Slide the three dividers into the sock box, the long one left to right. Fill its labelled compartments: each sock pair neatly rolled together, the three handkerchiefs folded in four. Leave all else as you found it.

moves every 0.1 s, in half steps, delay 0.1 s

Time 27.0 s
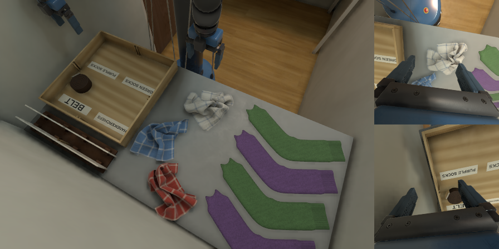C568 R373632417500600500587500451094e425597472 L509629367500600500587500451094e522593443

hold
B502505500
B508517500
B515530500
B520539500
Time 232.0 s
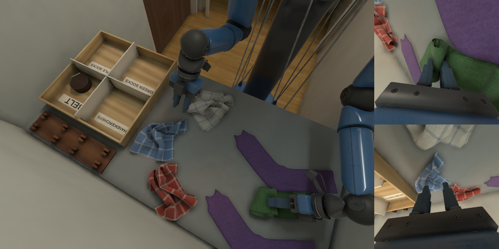C568 R487644328477591466583500444030e542628405 L564671250436576505576565494024e625623323

L507498500501500498504
L509496501499500497500
L510496499499500497500
L513496498500500496500
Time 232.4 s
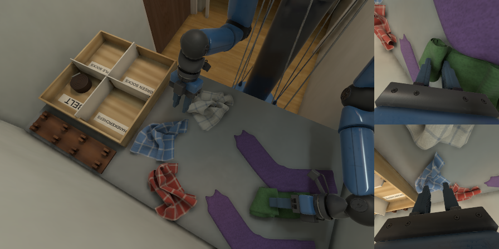C568 R487644328477591466583500444030e542628405 L566670250437577505577563494028e626623323

L517496498500500493503
L520496498500500493500
L520498498500500493500
L515496497498500492500
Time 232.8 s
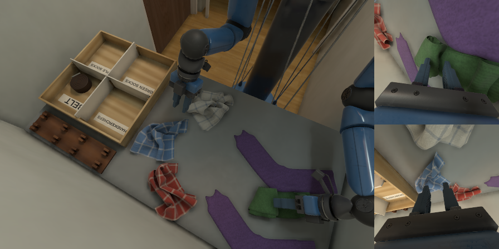C568 R487644328477591466583500444030e542628405 L570670249441580505580559494031e626623323

L512494500499500490505
L506492501500500488500
L504486500500500484503
L504480500499500481500
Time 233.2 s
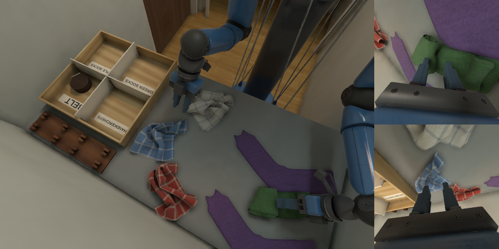C568 R487644328477591466583500444030e542628405 L572668249449586504586551493039e625623323

L503474499498500483503
L503468499498500483500
L503468499498500483500
L502480501500500488500
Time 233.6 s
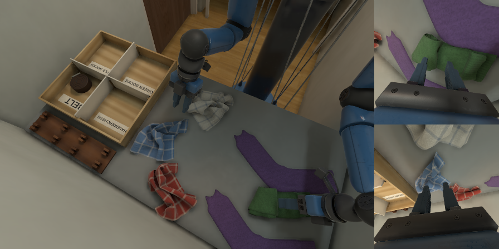C568 R487644328477591466583500444030e542628405 L573661249461592503592539493042e623622321

hold
hold
hold
L481500505496506491500
L463502508493514480503
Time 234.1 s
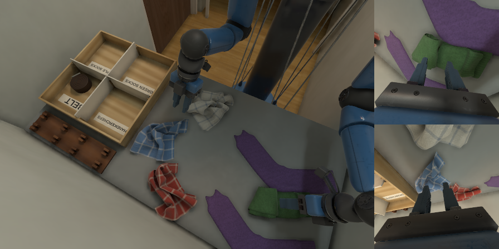C568 R487644328477591466583500444030e542628405 L573661249463593503593537493042e621621321

L456504509493516475500
L459504506493514475500
L464504507493514475500
L469506505493516475500
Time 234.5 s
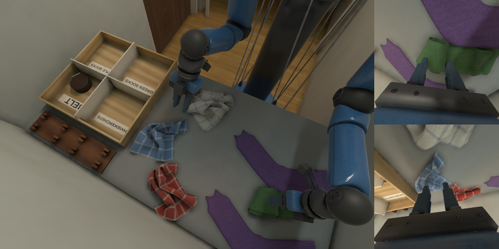C568 R487644328477591466583500444030e542628405 L563662251481598501596519480045e613618318

L474508506493516475500
L476506505493514475500
L479506504493514475500
L485508503493514475503
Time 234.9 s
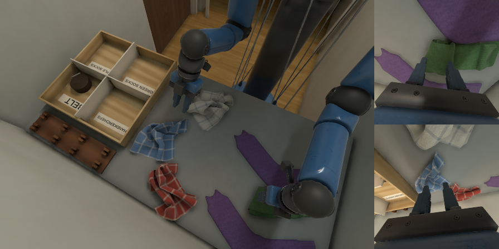C568 R487644328477591466583500444030e542628405 L557663252500600498595499469045e605615316

L490508501495516476500
L495510501494514478500
L497512501495508485500
L499518502498502492500
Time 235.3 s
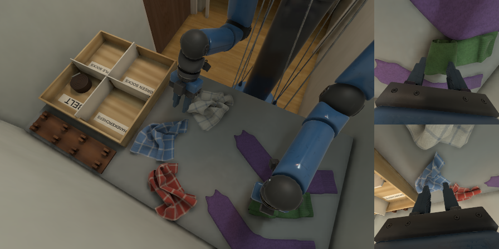C568 R487644328477591466583500444030e542628405 L555666252517598492589482459048e599612316

L499522502498500496500
L499528502498500496500
L500532500498500496500
L500530500498500496500
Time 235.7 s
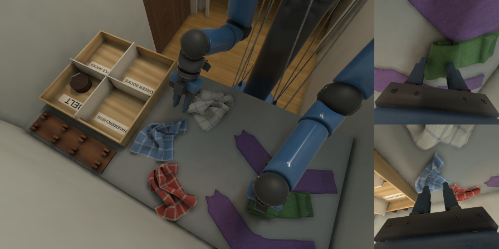C568 R487644328477591466583500444030e542628405 L555671253521597491588477459048e598611316

L500518500
L500506500
hold
hold
hold
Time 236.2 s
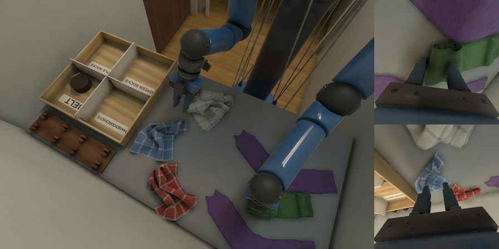C568 R487644328477591466583500444030e542628405 L555675252522597490588476460048e597611316

L500502500
L500502500500500500492
L504500498
L508498498500500500484
L509498496
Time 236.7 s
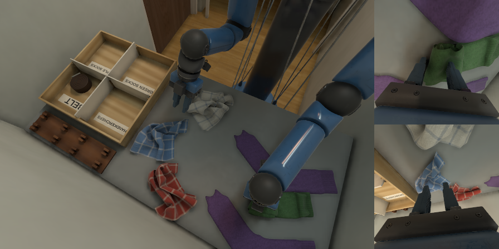C568 R487644328477591466583500444030e542628405 L556675252522597490588476460036e598612316

L509500496500500500490
L509500496
L509500496502500501490
L509500496502500501490
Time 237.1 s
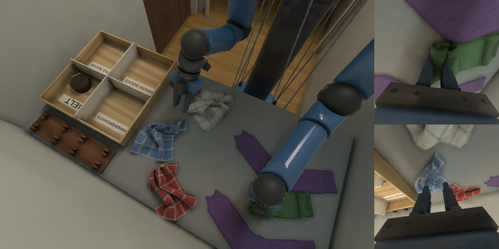C568 R487644328477591466583500444030e542628405 L558674251522597490588476459017e599612316

L509500496500500500493
L509500496500500500493
L509500496500500500494
L506502497500500500494
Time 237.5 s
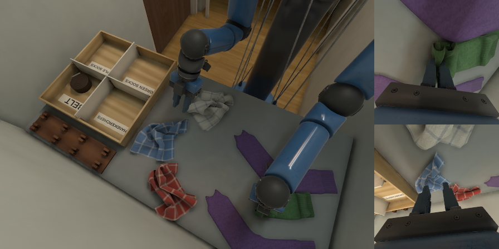C568 R487644328477591466583500444030e542628405 L559674250522597490588476459010e600612316

L503502499500500500495
hold
hold
L501502498
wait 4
L494492503501498505500
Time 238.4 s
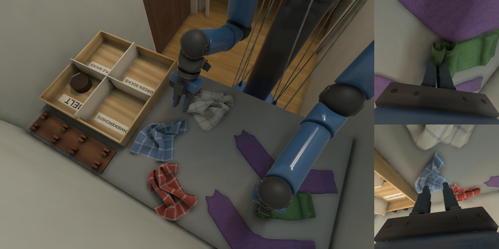C568 R487644328477591466583500444030e542628405 L560674250522597490588476459010e600612316

L487482506504494509500
L483478509504492509500
L479478509505492512500
L475480511506492517500
